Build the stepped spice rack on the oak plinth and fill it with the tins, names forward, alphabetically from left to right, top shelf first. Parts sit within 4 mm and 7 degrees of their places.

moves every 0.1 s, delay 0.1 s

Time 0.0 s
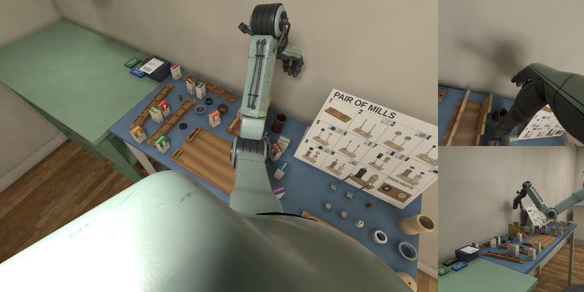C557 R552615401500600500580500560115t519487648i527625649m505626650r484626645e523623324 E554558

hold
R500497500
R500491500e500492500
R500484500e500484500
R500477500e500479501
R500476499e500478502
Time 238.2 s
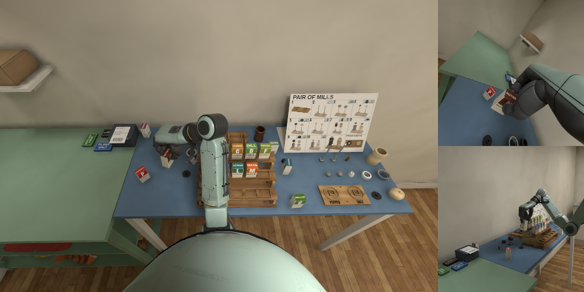C550 R457637361472595512413470538014t520533648i521577650m508554575r487552568e503656289 E505550

R547474498503517505500
R549478497503517504500
R551482497502516503500
R552486498501516502500
R553489499501516501500
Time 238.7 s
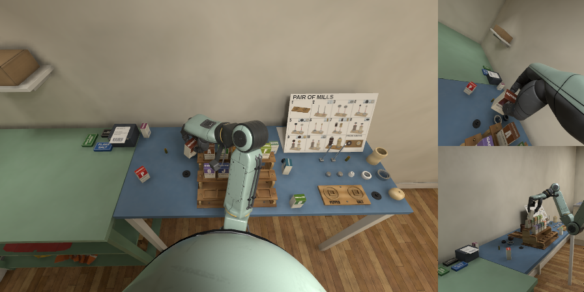C550 R483624360470592527432460561013t520533648i521577650m508554575r487552568e515656286 E505550

R554492499500516500500
R554495499499517499500t502514497i502487497
R553498499498517498500
R553501499497517497500
R552504500495517497500t501513497i502488497
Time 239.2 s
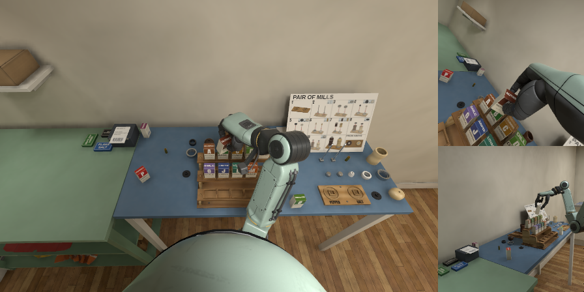C550 R510621360479592533452460578014t520533649i521577650m508554575r487552568e523656284 E505550

R550507501494518497500t501511497i502490497
R546510501493518497500t501509498i501492498
R542512501493518497500t501508498i501493498
R537515502492518497500
R532519502492516498500t501509498i501492498
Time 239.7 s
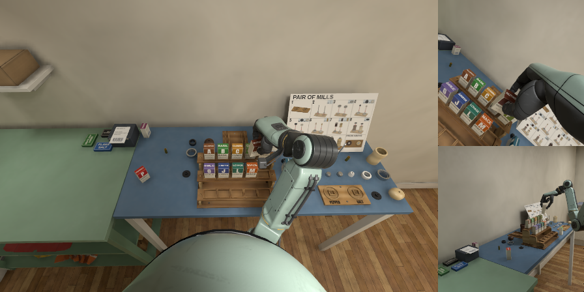C550 R539626360494596527482473595014t520533649i521578650m508554575r487552568e530654284 E505550

R523527501494512498500t501511498i501491498
R514536501496508498500t501512497i501489497
R506545501498504499500
R501550500t501511497
R499543499t501510498i502490498
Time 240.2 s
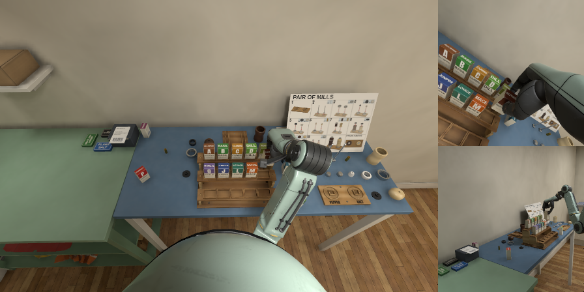C550 R548644360499598519498481598014t520533649i520578650m508554575r487552568e522660272 E505550

R499531500
R500517500
hold
Rt501508498i501492498
Rt501507498i500493498
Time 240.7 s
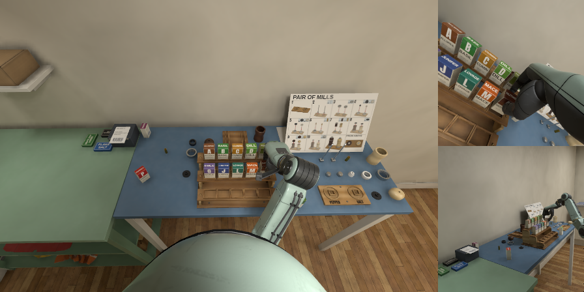C550 R548655360499598519498481598014t520533649i521577650m508554575r487552568e518662267 E505550

Rt501506498i500494498m500500501
Ri500495499r500499501
Rt501510498i501492498
R501502500t501514497i502488497
R501504500t501516496i502485496
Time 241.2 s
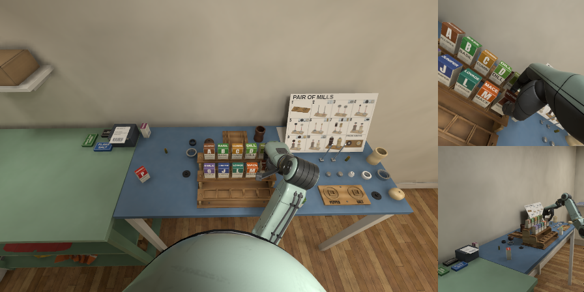C550 R548655360499598519498481598014t520533648i520578650m508554576r487551568e518662267 E505550

R500504499r500500499
R500505499t501513497i502486496
R500505500i502487497
R500505500t501512497i502488497
R500505500t501511497m500500499
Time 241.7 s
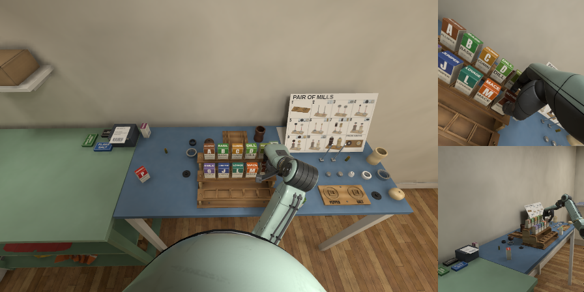C550 R548658360499598519498481598013t520534648i520578650m508554576r487551568e517662265 E505550

R500504500t501510498i502490498
R500502500i501490498
R500501500t501509498i501491498
Rt501508498i501492498
Rt500506498i501494498m500500501
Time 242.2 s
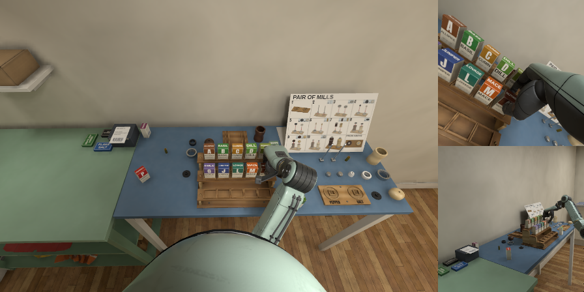C550 R549660360499598519498481598014t520533649i521578650m508554575r487551568e516663264 E505550

Rt500504499i500496499
Rt500502500i500499500
Rt500501500i500500501m500500499
Rt501500500i500501500
Rt500499500
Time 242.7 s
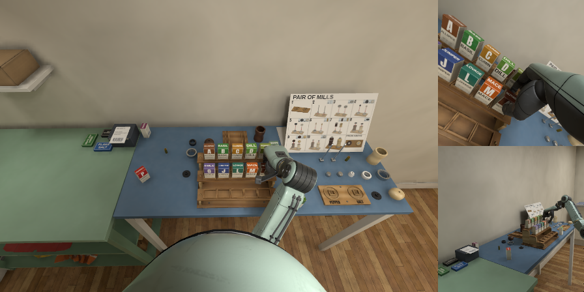C550 R549660360499598519498481598016t520532649i520580651m508554575r487551568e516663264 E505550

Ri500501499
Rt500497500i500503500
Rt500494500i499507500m500499504r500499503
Rt500491500i499509500m500498508r500499506
Rt499492500i499508499m500498509r500499506
